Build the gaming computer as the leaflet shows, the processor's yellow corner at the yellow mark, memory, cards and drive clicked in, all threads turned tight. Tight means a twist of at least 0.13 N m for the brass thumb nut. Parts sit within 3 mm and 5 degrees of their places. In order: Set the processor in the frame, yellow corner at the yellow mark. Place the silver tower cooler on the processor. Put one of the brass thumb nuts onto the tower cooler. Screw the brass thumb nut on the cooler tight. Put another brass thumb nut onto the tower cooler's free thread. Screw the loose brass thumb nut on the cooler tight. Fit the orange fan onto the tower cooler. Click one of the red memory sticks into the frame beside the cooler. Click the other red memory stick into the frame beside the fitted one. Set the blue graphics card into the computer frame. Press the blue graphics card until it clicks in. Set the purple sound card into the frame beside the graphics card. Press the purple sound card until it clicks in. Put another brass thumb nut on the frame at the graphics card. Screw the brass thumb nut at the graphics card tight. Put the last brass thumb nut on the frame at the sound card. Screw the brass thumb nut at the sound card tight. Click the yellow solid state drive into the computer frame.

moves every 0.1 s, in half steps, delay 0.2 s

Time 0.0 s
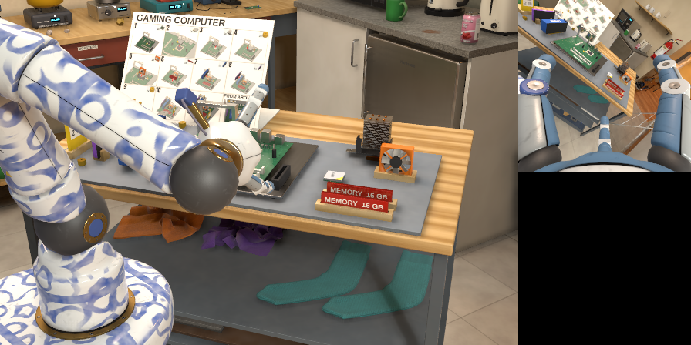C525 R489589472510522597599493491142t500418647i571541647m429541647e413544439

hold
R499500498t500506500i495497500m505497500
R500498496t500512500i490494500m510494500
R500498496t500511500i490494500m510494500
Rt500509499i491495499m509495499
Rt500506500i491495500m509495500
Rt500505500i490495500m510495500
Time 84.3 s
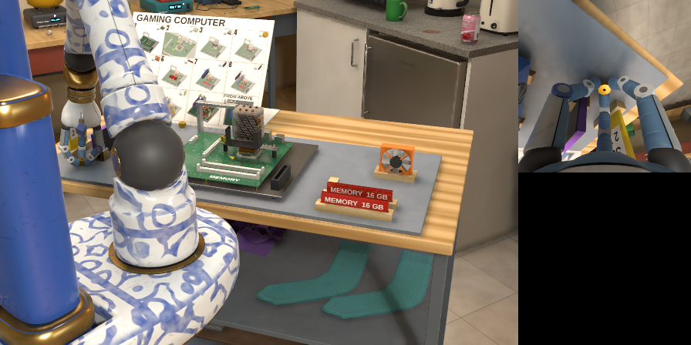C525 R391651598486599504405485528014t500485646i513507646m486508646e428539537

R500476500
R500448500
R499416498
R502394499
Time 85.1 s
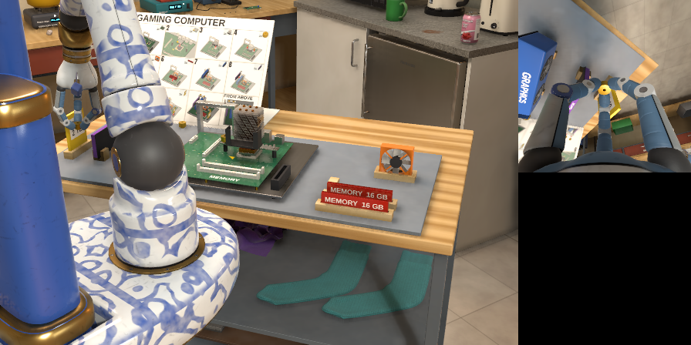C525 R392626598485599504405485528014t500485646i513507646m486508646e431531529

R605450493499496503500
R618478492499496503500
R622496492498496501500
R624500491500494500500
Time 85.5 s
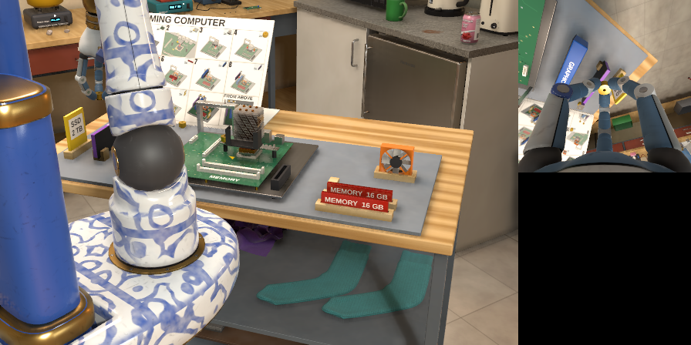C525 R410611597484599504405483526014t500485646i513507646m486508646e440525520

R627502492500494500500
R625500493
R625500493498496501500
R622500492498496501500
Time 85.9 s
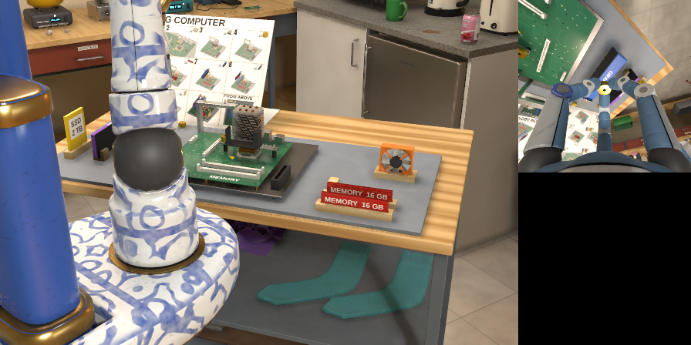C525 R439611596483598504404482523014t500485646i513507646m486508646e450522516

R622500492500496500500
R624500491500496500500
R624500491500496500500i489496495e526510520
R624502491500496500500
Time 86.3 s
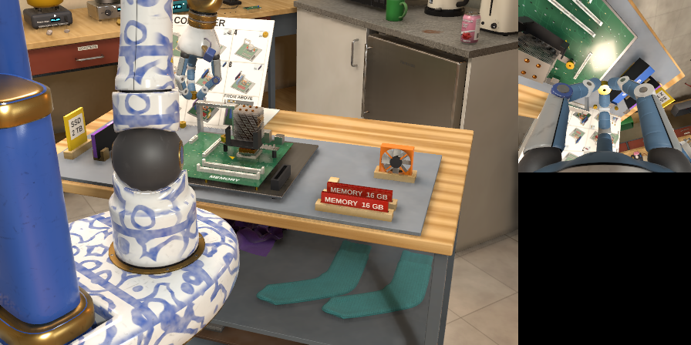C525 R466611594481598503404481519014t500485646i513507646m486508646e457523518

R621506493500496500500
R616514493500496500500
R601538495500496500500
R577562496
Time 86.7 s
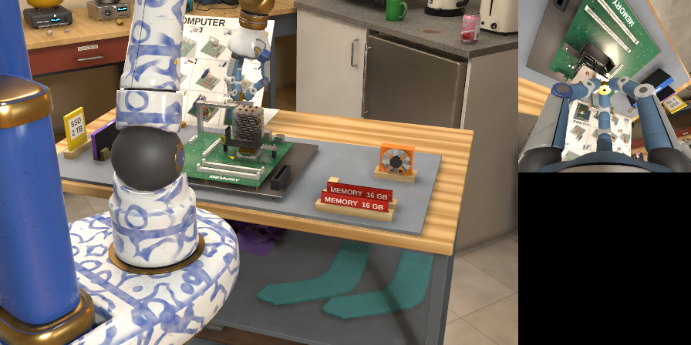C525 R491612593480598503403480516014t500485646i512507646m486508646e465526524

R546578498
R521584498
R506576499
R502562499e505518522
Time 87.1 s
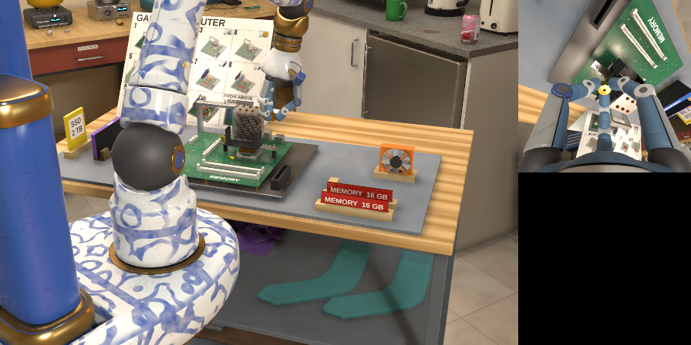C525 R503628593480598503403480515014t500485646i512507646m486508646e472532531

R500536500e499510516
Rt500506497i491496495m509496495
R497498499500498500500t500505498i492496496m508496496
Ri493496497
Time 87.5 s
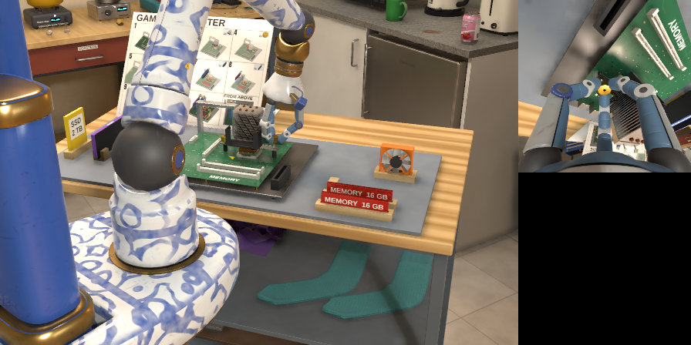C525 R503636593480598503403480516014t500485646i512508646m486508646e473534535

R500500500
hold
R499502503495500491500
R500504504493500486500
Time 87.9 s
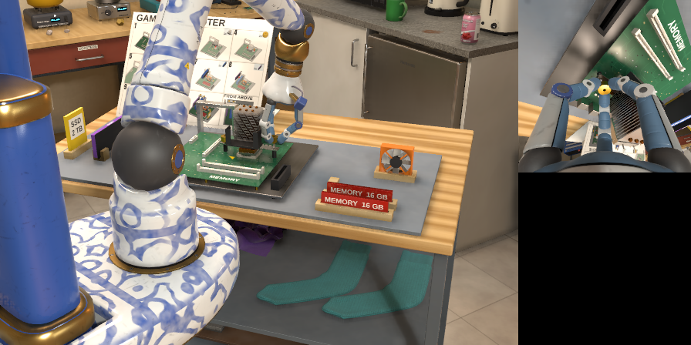C525 R503636593480598502403480515015t500485646i513507647m486508646e473534535

R498504505494500488500
hold
hold
hold
